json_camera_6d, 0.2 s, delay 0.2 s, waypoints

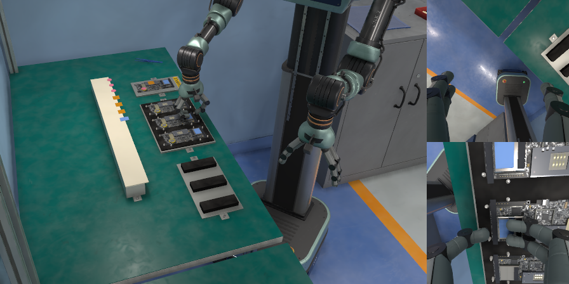R -78 -99 1731, 0 78 62, -93 22 -28, 22, tips 0 -20 129, 12 19 131, -12 18 131. L 249 70 1231, -4 79 62, -87 -33 37, 126, tips 0 75 145, 12 -74 147, -12 -74 147. Base. Camera 1004, 4 -79 -61
{"right": {"position": [-0.078, -0.099, 1.731], "rotation": [0.359, 0.582, -0.730, -0.933, 0.221, -0.283], "gripper": 0.022, "thumb": [0.000, -0.020, 0.129], "index": [0.012, 0.019, 0.131], "middle": [-0.012, 0.018, 0.131]}, "left": {"position": [0.249, 0.070, 1.231], "rotation": [-0.495, 0.521, -0.696, -0.868, -0.329, 0.371], "gripper": 0.126, "thumb": [0.000, 0.075, 0.145], "index": [0.012, -0.074, 0.147], "middle": [-0.012, -0.074, 0.147]}, "base": [0.000, 0.000, 0.000]}

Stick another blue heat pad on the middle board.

{"right": {"position": [-0.072, -0.098, 1.733], "rotation": [0.359, 0.584, -0.728, -0.933, 0.246, -0.262], "gripper": 0.022, "thumb": [0.000, -0.021, 0.130], "index": [0.012, 0.019, 0.131], "middle": [-0.012, 0.018, 0.131]}, "left": {"position": [0.249, 0.070, 1.231], "rotation": [-0.495, 0.520, -0.696, -0.868, -0.330, 0.371], "gripper": 0.126, "thumb": [0.000, 0.075, 0.145], "index": [0.012, -0.074, 0.147], "middle": [-0.012, -0.074, 0.147]}, "base": [0.000, 0.000, 0.000]}
